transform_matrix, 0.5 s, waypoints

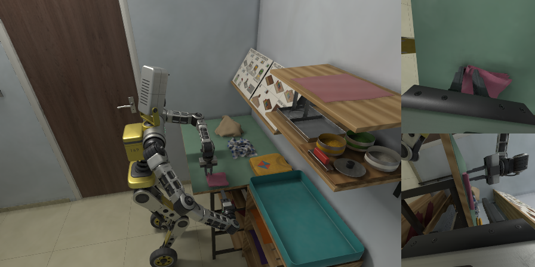R 398 -282 786, 1 100 0, 0 0 100, 64. L 355 -85 804, 0 -1 -100, 100 0 0, 21. Base. Camera 158 -1208 1826, 12 84 -53, 98 -17 -5
right matrix: -1.000 0.002 0.008 0.398 0.008 0.004 1.000 -0.282 0.002 1.000 -0.004 0.786; gripper: 0.064
left matrix: 0.004 1.000 -0.003 0.355 1.000 -0.004 -0.007 -0.085 -0.007 -0.003 -1.000 0.804; gripper: 0.021
base: 0.000 0.000 0.000

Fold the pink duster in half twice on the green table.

right matrix: -1.000 0.000 0.008 0.398 0.008 0.005 1.000 -0.282 0.000 1.000 -0.005 0.786
left matrix: 0.004 1.000 -0.004 0.355 1.000 -0.004 -0.007 -0.084 -0.007 -0.004 -1.000 0.804; gripper: 0.011
